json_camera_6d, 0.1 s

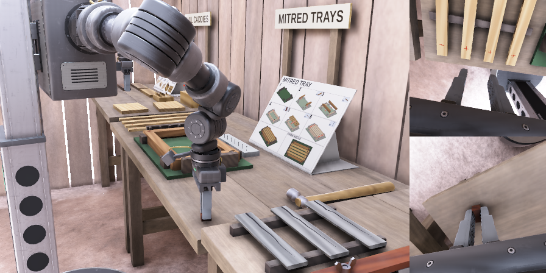R 3 177 929, 0 97 26, -17 -25 95, 12. L -341 -213 1738, 0 97 26, 29 25 -92, 35. Base. Camera 434, 0 -97 -26
{"right": {"position": [0.003, 0.177, 0.929], "rotation": [-0.985, 0.048, -0.165, -0.172, -0.253, 0.952], "gripper": 0.012}, "left": {"position": [-0.341, -0.213, 1.738], "rotation": [0.956, -0.073, 0.285, 0.294, 0.249, -0.923], "gripper": 0.035}, "base": [0.000, 0.000, 0.000]}

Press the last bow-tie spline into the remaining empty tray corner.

{"right": {"position": [0.002, 0.177, 0.929], "rotation": [-0.985, 0.049, -0.165, -0.172, -0.253, 0.952], "gripper": 0.000}, "left": {"position": [-0.341, -0.212, 1.738], "rotation": [0.956, -0.073, 0.284, 0.294, 0.249, -0.923], "gripper": 0.035}, "base": [0.000, 0.000, 0.000]}
